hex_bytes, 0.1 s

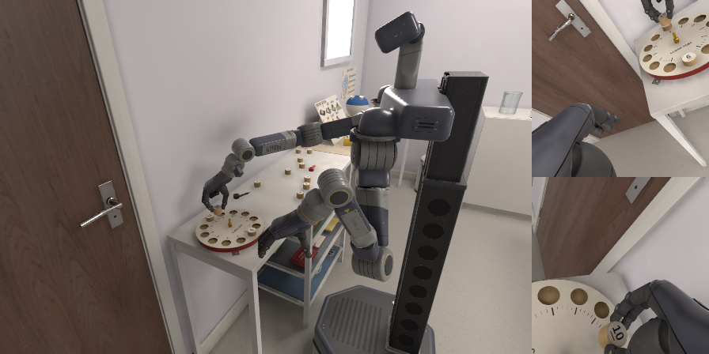R -201 540 916, 0 100 0, -99 0 -16, 23, tips 15 27 124, 24 65 126, 6 65 125, -10 43 56, -22 42 51. L 35 501 608, 0 100 0, 97 0 -24, 96, tips 15 12 123, 21 -106 124, 4 -106 125, -13 -107 122, -28 -104 102. Base. Camera 1430, -2 42 91, 100 4 0

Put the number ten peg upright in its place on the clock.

800800800800800800E97800800800800800800800800800800800800800800800800800800800800800000800800800800800800800800800800800800800800800815907803
